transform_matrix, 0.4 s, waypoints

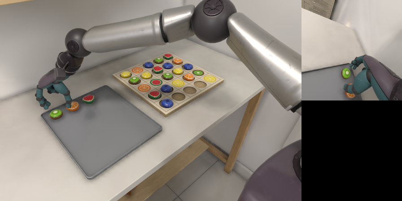R 674 396 807, 0 0 -100, 56 83 0, 56, tips 15 11 125, 24 82 126, 7 82 126, -10 40 66, -21 39 59. Camera 53 424 1256, 66 -41 -62, -53 -85 0
matrix: -0.830 0.558 -0.003 0.674 0.558 0.830 0.000 0.396 0.003 -0.001 -1.000 0.807; gripper: 0.056; thumb: 0.015 0.011 0.125; index: 0.024 0.082 0.126; middle: 0.007 0.082 0.126; ring: -0.010 0.040 0.066; little: -0.021 0.039 0.059

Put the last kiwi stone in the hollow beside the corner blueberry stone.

matrix: -0.865 0.502 0.004 0.680 0.502 0.865 0.004 0.409 -0.001 0.006 -1.000 0.797; index: 0.024 0.083 0.126; middle: 0.006 0.083 0.126
